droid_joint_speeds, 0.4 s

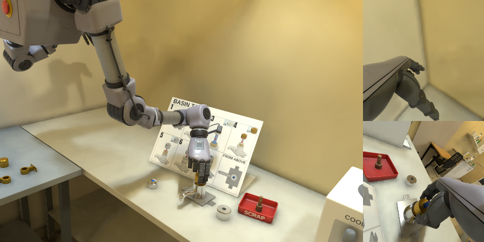R joints 15 -1 62 -27 -104 135, 392 -355 85, -1 0 -100, -71 -71 1, 37, tips 13 22 124, 23 73 125, 5 74 126, -12 43 55, -28 40 51. L joints 10 33 118 6 -84 76, 536 446 426, 46 -18 -87, -52 -85 -10, 96, tips 15 12 123, 26 -105 124, 5 -106 125, -16 -106 122, -40 -102 103. Torso joints 617. Base. Camera -436 -921 671, 72 59 -36, 66 -75 8

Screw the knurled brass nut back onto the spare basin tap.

[-0.20, -0.05, 0.22, -0.29, 0.26, -0.54, 0.46, 0.003, -0.014, 0.000, 0.002, 0.017, 0.001, 0.000, 0.022, -0.002, 0.000, -0.003, 0.017, 0.001, -0.006, 0.017, 0.00, 0.00, 0.00, 0.00, 0.00, 0.00, 0.00, 0.000, 0.000, 0.000, 0.000, 0.000, 0.000, 0.000, 0.000, 0.000, 0.000, 0.000, 0.000, 0.000, 0.000, 0.000, 0.000, 0.000, 0.000, 0.000]
